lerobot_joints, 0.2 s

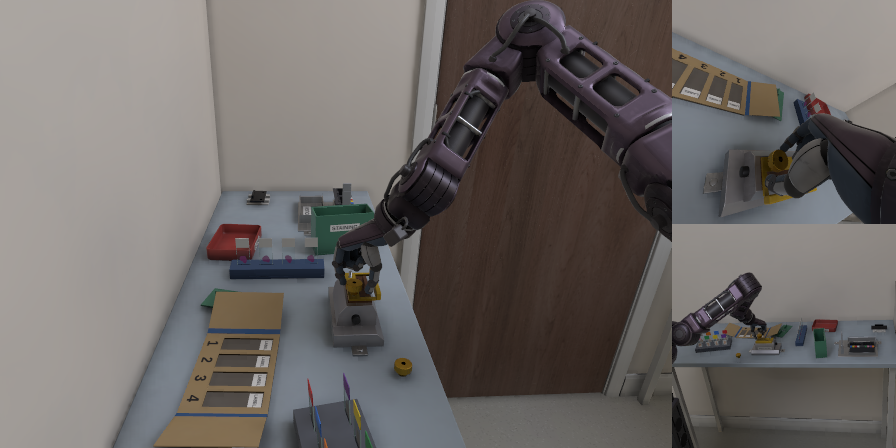R joints -30 126 0 127 49 -50 115, 425 -350 91, 0 1 -100, 80 -60 -1, 20, tips 12 16 104, 13 62 106, 5 36 62, -9 34 55, -18 33 49. Torso joints 636. Base. Camera 509 280 476, -7 -91 -41, -100 7 3
{"j1.pos": -29.7, "j2.pos": 126.0, "j3.pos": 0.2, "j4.pos": 127.5, "j5.pos": 48.8, "j6.pos": -50.3, "j7.pos": 115.1, "grip.pos": 25, "thumb_x.pos": 12.2, "thumb_y.pos": 16.3, "thumb_z.pos": 104.3, "index_x.pos": 12.9, "index_y.pos": 62.4, "index_z.pos": 105.7, "middle_x.pos": 5.3, "middle_y.pos": 36.0, "middle_z.pos": 61.9, "ring_x.pos": -8.6, "ring_y.pos": 33.7, "ring_z.pos": 55.2, "little_x.pos": -18.2, "little_y.pos": 32.5, "little_z.pos": 49.4, "t1.pos": 635.7, "forward.pos": 0.0, "left.pos": 0.0, "turn_left.pos": 0.0}

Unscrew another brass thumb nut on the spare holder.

{"j1.pos": -40.8, "j2.pos": 134.1, "j3.pos": 12.3, "j4.pos": 122.2, "j5.pos": 68.1, "j6.pos": -67.1, "j7.pos": 138.4, "grip.pos": 16, "thumb_x.pos": 13.2, "thumb_y.pos": 21.3, "thumb_z.pos": 104.3, "index_x.pos": 12.9, "index_y.pos": 56.4, "index_z.pos": 105.7, "middle_x.pos": 5.3, "middle_y.pos": 36.1, "middle_z.pos": 61.8, "ring_x.pos": -8.8, "ring_y.pos": 33.8, "ring_z.pos": 55.4, "little_x.pos": -18.0, "little_y.pos": 32.5, "little_z.pos": 49.5, "t1.pos": 635.3, "forward.pos": -0.1, "left.pos": -0.2, "turn_left.pos": 0.0}
